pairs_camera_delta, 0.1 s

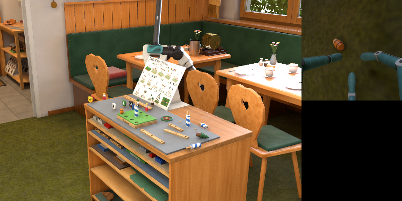R 429 306 4010, -12 46 88, 13 89 -45, 42, tips 0 -28 199, 24 13 199, -23 14 199. Base. Camera 1628, 0 -95 -32

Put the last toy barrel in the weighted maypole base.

position x=-4 y=-11 z=+21 rotation rx=+0.4 ry=+0.0 rz=+0.1 grip=+1 index index_x=+1 index_y=+0 index_z=+0 middle middle_x=+0 middle_y=+0 middle_z=+0 | base forward=+0 left=+0 turn_left=+0.0
